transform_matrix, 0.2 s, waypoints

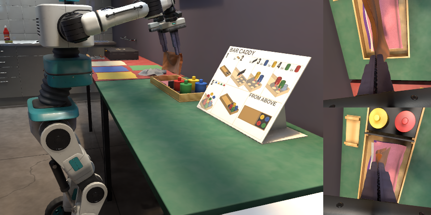R 605 -31 209, 25 -3 -97, -96 12 -25, 2. L 623 157 206, 23 -3 -97, -97 11 -23, 2. Base. Camera -149 -1368 361, 42 86 -29, 90 -44 1
right matrix: -0.119 -0.962 0.246 0.605 -0.993 0.116 -0.028 -0.031 -0.001 -0.248 -0.969 0.209; gripper: 0.002
left matrix: -0.117 -0.966 0.230 0.623 -0.993 0.112 -0.033 0.157 0.006 -0.232 -0.973 0.206; gripper: 0.002
base: 0.000 0.000 0.000

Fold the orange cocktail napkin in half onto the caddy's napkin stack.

right matrix: -0.123 -0.951 0.283 0.653 -0.992 0.118 -0.035 -0.036 0.000 -0.285 -0.959 0.194; gripper: 0.000
left matrix: -0.125 -0.954 0.271 0.672 -0.992 0.119 -0.039 0.151 0.005 -0.274 -0.962 0.191; gripper: 0.004
